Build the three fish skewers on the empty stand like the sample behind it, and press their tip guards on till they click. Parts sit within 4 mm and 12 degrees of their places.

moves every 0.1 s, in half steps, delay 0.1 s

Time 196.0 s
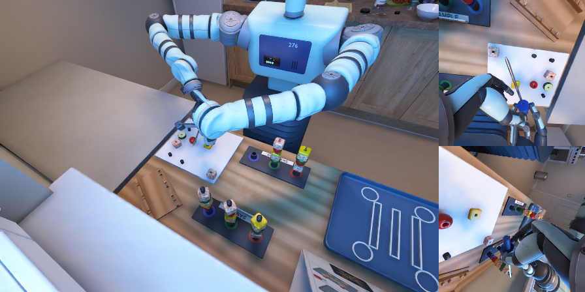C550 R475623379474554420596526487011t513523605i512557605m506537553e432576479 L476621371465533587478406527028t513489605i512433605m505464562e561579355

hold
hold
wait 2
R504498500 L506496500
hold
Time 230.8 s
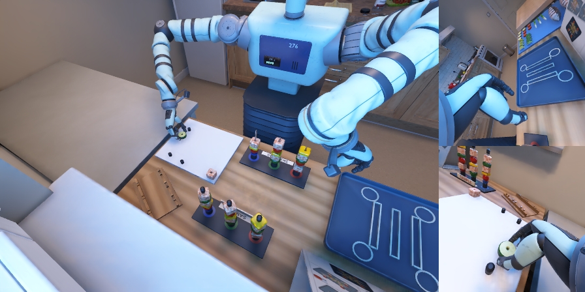C550 R448653396539591483460500408022t513514605i513560605m506537562e434587494 L567609317500600504400500496027t513488605i513433605m505463562e601539352

Rt500505499i501496499
R503494501t500509498i501493498m500500497
R503476501
R508456499t500507499i500494499
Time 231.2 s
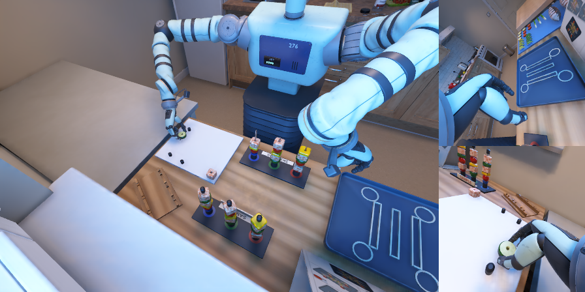C550 R449651396539591483460500408019t513516604i513559605m506537560e434586494 L566609316500600504400500496027t513488605i513433605m505463562e601539352

R525450492t500504500i500496500m500500497
R547450482t500503500
R566452472
R580452464t500505499
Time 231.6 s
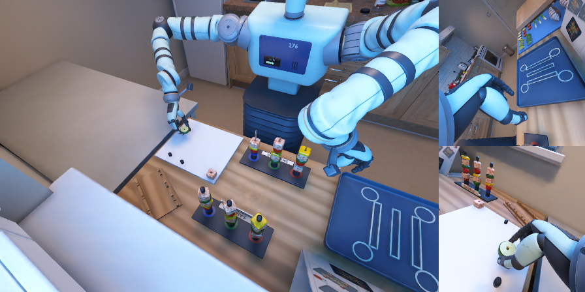C550 R458641392538591483460500409020t513515605i513559605m506537557e433584492 L567609317500600504400500496027t513488605i513433605m505463562e601539352

R587452463499500498500i501495499
R588452463t500506499i501494499m500500499
R588452463t500507499i501493498m500500498
R588452463t500508499i501492498m500500498
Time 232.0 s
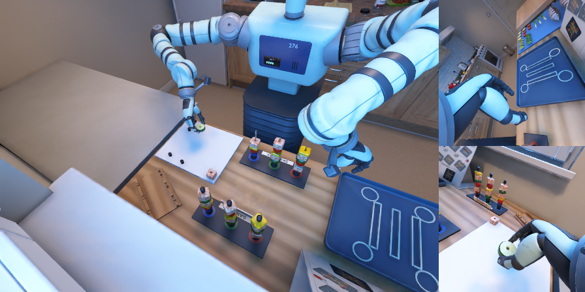C550 R474632385539591483459500409020t513516604i513559605m506537556e432587482 L567609316500600504400500496027t513488605i513433605m505463562e601539352

R588450463m500500498
R588452463m500501498
R588452463
R588454463
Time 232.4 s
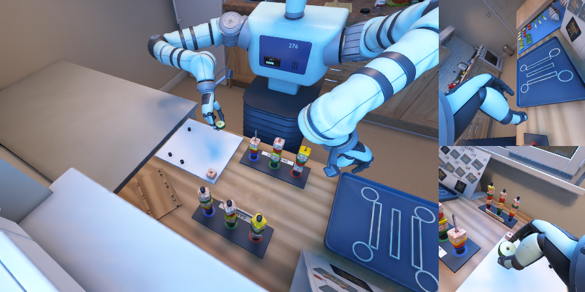C550 R496620376539591483460500409020t513516604i513558605m506538553e434589456 L567609316500600504400500496027t513488605i513433605m505463562e601539352

R590460462
R590470462
R578482469
R562492476
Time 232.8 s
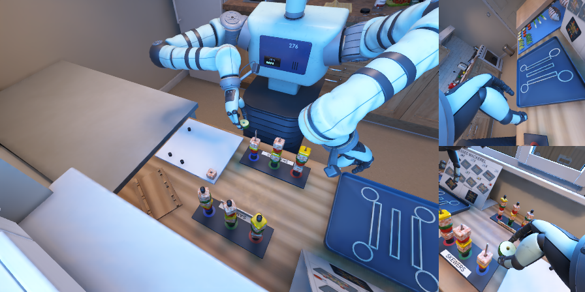C550 R513615368539591483460500409020t513516604i513558605m506538553e441586438 L567609316500600504400500496027t513488605i513433605m505463562e601539352

R539496485
R521498493
Rt501507499i500494499
Rt501504500i500497500m500499501
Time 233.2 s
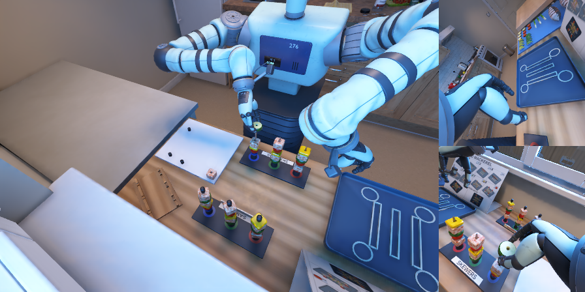C550 R521615365539591483460500409020t513516604i513558605m506538553e447585428 L567609316500600504400500496027t513488605i513433605m505463562e601539352

Rt501503500m500499502
Rm500499503
hold
hold
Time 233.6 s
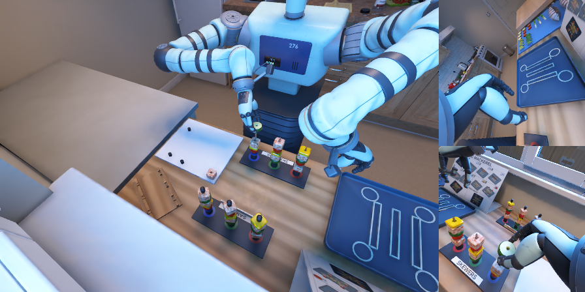C550 R521615365539590483460500409020t514515605i513559605m506537556e447585429 L567609316500600504400500496027t513488605i513433605m505463562e601539352

R500498504
hold
hold
hold
R501504502500500504500
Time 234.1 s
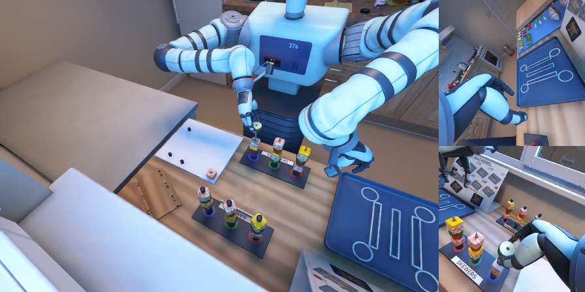C550 R520615365539590483460500409020t514515605i513559605m506537556e447585429 L567609316500600504400500496027t513488605i513433605m505463562e601539352

R502510504501500508500
R502516504
R502520504
R501526502
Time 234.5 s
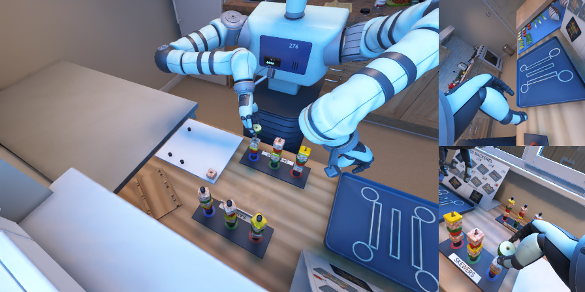C550 R520618365536592483460499409020t514515605i513559605m506537556e448586428 L567609316500600504400500496027t513488605i513433605m505463562e601539352

R501532502
R502538504t499504499m500500501
R502538504
R499528503
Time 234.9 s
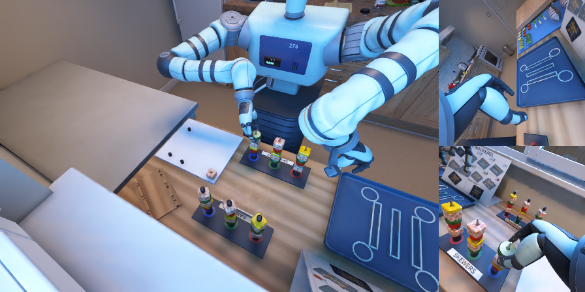C550 R520627365536592483460499408020t513516604i513559606m506537557e448593429 L567609316500600504400500496027t513488605i513433605m505463562e601539352

R499516503
R501506502
hold
hold
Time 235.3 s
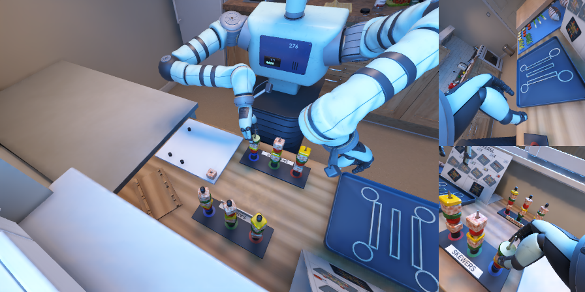C550 R520630365536592483460499409020t513516604i513559606m506537557e448595429 L567609316500600504400500496027t513488605i513433605m505463562e601539352

hold
Rt500502500i500498500
R499498503t500501500i500499500
R497498503t500499500i500501500
R498496505t500498500i500502500
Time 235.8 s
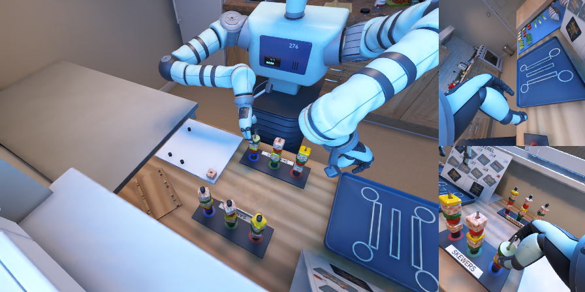C550 R520630365536592483460499409021t513515604i513560606m506537557e448595429 L567609316500600504400500496027t513488605i513433605m505463562e601539352

R496496506t500497500i500502500
R490496507t500497500i500503500
R473496509t500495500i500507500m500500502
R454498509t500497500m500500503
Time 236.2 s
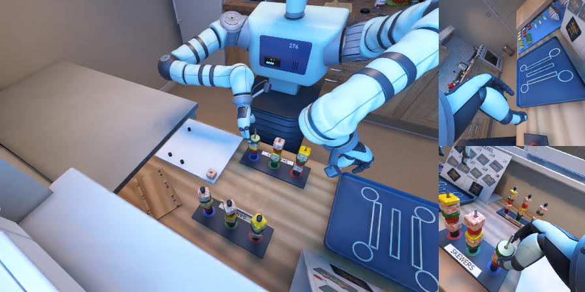C550 R519630366536592483460499409024t513512604i512562606m506537557e447595431 L567609316500600504400500496027t513488605i513433605m505463562e601539352

R435506490505500496500m500500504
R422516470512500493500
R416524455516498491500
R416528444513500490500
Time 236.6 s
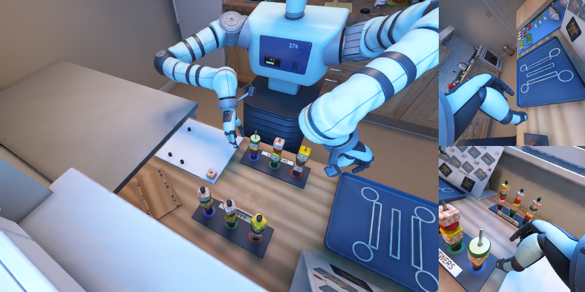C550 R505632363538591488460505409030t513510604i512568606m506537561e441595439 L567609317500600504400500496027t513488605i513433605m505463562e601539352

R418530444501506497500m499500501
R424530448489512505500
R440532460483516507500
R459534474484514509500
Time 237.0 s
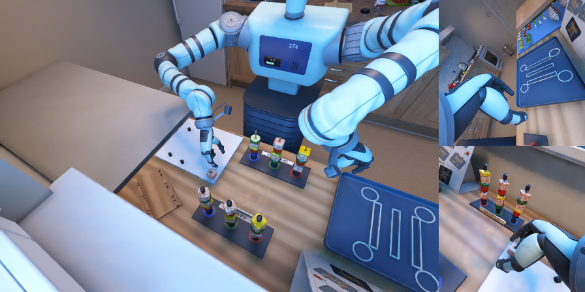C550 R487639351541591489457508410030t513510604i512568606m505537562e441598442 L567609316500600504400500496027t513488605i513433605m505463562e601539352

R477528488490510507500
R494518496
R500508500
hold
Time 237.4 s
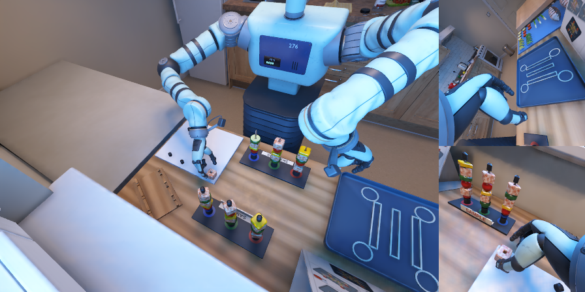C550 R481645346537591479450500413031t513509604i512568606m505537562e442604443 L567609316500600504400500496027t513488605i513433605m505463562e601539352

R503496501
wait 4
R503496501
hold
hold
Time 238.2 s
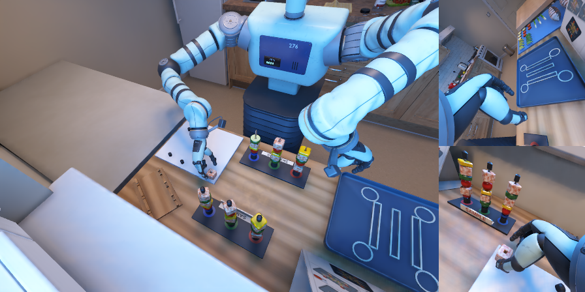C550 R481646346536591479450500413031t513509604i512568606m505537562e442604442 L567609316500600504400500496027t513488605i513433605m505463562e601539352

hold
R501512502t500505500i500495500
R501526502499500498500
R501524502t500505500i500495500
R501516502t500504500i500494500
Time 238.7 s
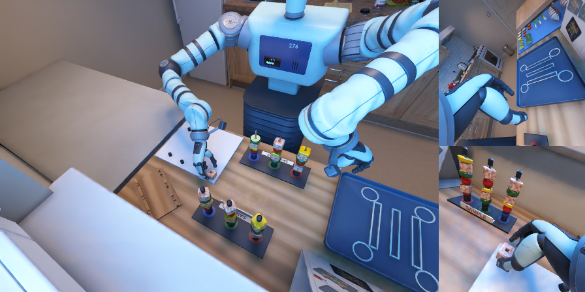C550 R481650346537590479450500413025t513513604i513565606m505537562e443607443 L567609316500600504400500496027t513488605i513433605m505463562e601539352

Rt500504500i500493499
Rt500504500i500493499
R501498502t500504500i500494500
R501498502t500504500i500498500
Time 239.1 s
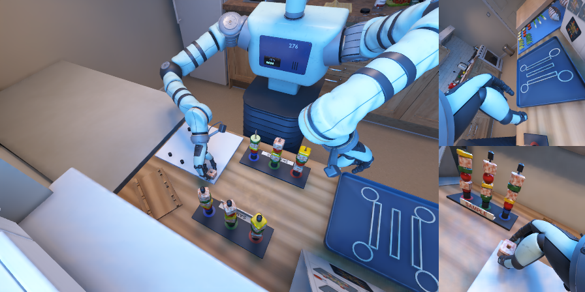C550 R481651346537590479450500413017t513517605i513558605m505537562e443608443 L567609316500600504400500496027t513488605i513433605m505463562e601539352

Rt500503499i500498499
R501494502t500507499i501494498m501500498
R503478501i501492498m501500497
R505458502t500508499
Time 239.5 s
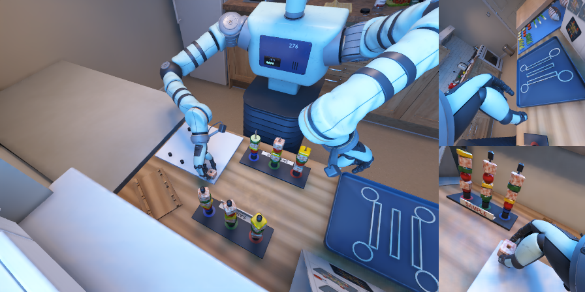C550 R481651346537590479450500413016t513519604i513557605m505537562e443608443 L567609316500600504400500496027t513488605i513433605m505463562e601539352

R515446509i501492498m500500497e493468494
R529442516t501508498
R544436523m500500497
R556432529
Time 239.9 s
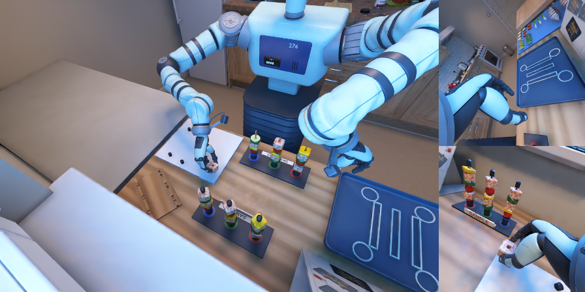C550 R484641348537590479450500413015t513519604i513556605m506537558e442602442 L567609316500600504400500496027t513488605i513433605m505463562e601539352

R561432531
R565430531m500500498
R566428533
R566432533
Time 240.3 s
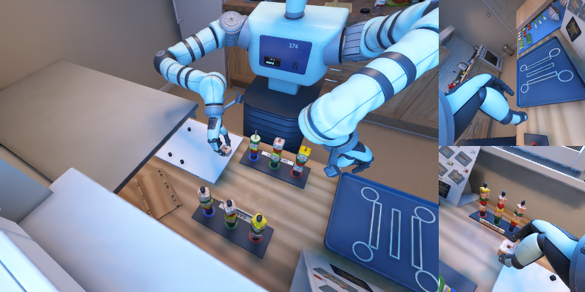C550 R499624355537590478450500413014t513520604i513556605m506537555e442592437 L567609316500600504400500496027t513488605i513433605m505463562e601539352

R571442535m500501498
R576454537
R566474533501500502500
R550490527
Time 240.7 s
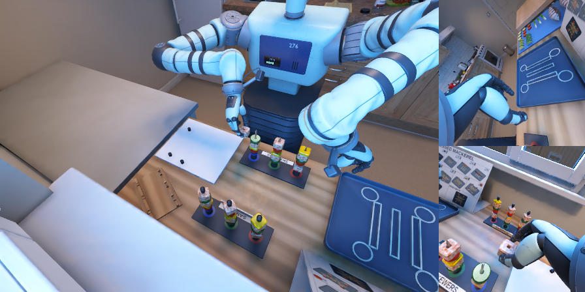C550 R514613363537590478450499413015t513520604i513556605m506538553e447583429 L567609316500600504400500496027t513488605i513433605m505463562e601539352

R534496518
R517498510
R507496506
hold
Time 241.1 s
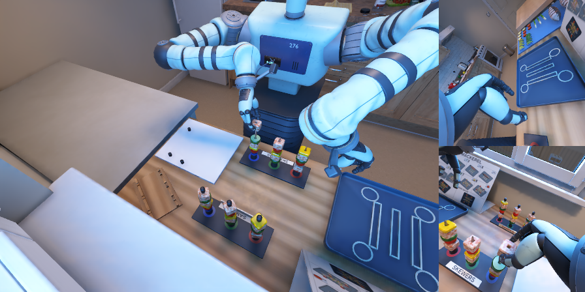C550 R520613365536591479450500414015t513520604i513556605m506538553e449581426 L567609316500600504400500496027t513488605i513433605m505463562e601539352

R502498504
hold
hold
hold
R500504500501498497500
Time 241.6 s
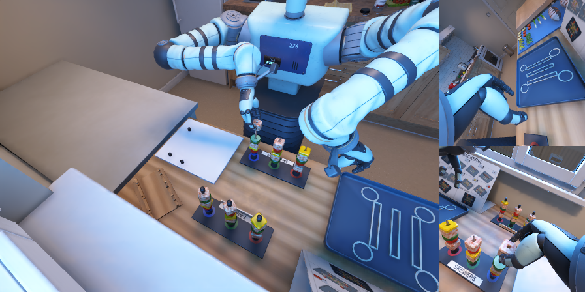C550 R521613366536591479450500413015t513520604i513556605m506538553e449581426 L567609316500600504400500496027t513488605i513433605m505463562e601539352

R500514500502496495500
R500520500501496497500
R501524502
R502530504
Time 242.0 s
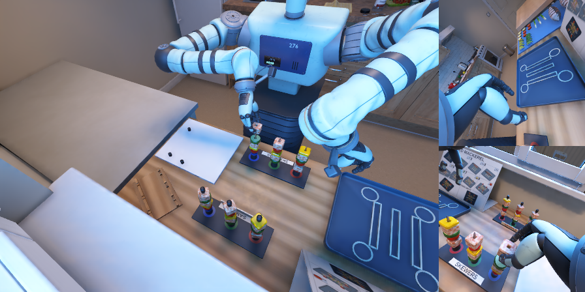C550 R521618365538590481452502412015t513520604i513556605m506538553e448586427 L567609316500600504400500496027t513488605i513433605m505463562e601539352

R502536504
R501530502
R501518502
R499508503
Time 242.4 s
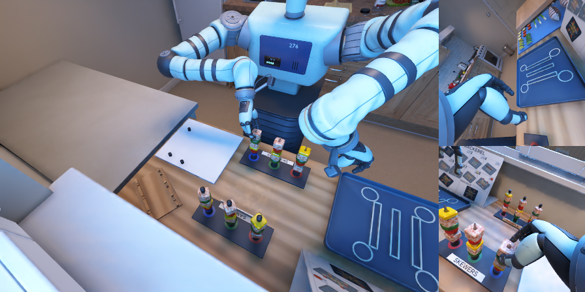C550 R521625365538590481452501412015t513520604i513556605m506538553e449591428 L567609316500600504400500496027t513488605i513433605m505463562e601539352

hold
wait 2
Rt500504499i500496499
R499496503t500501500i500499500
Rt500499500i500501500
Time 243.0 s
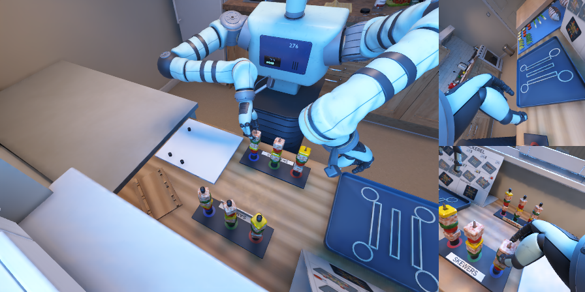C550 R520625365538590481452502412016t513519604i513557605m506538553e448592428 L567609316500600504400500496027t513488605i513433605m505463562e601539352

R498498505t500498500i500502500
R496498506t500498500i500502500
R492496508t500497500i500503500
R477492516t500492500i500509500m500499503
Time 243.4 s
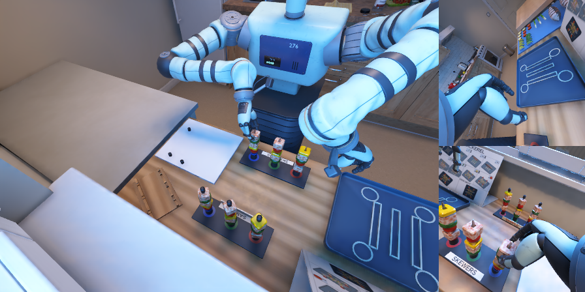C550 R519625366538590481452502412020t513516604i513560605m506538553e447592429 L567609316500600504400500496027t513488605i513433605m505463562e601539352

R461490525t500487500i500514500m500499506
R450488532i500513500m500499506
R449488533t500493500m500500505
R463490524m500500504
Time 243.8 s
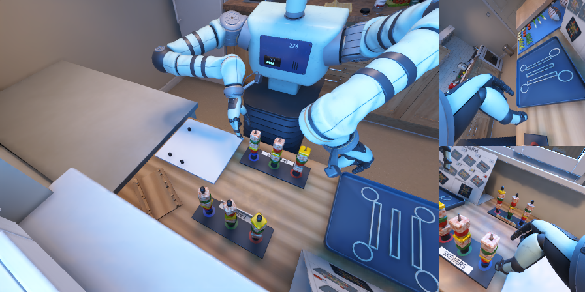C550 R510624371538590480452501412037t513505604i513573605m506536559e442590437 L567609316500600504400500496027t513488605i513433605m505463562e601539352

R480494515
R493494505i500501500
hold
hold
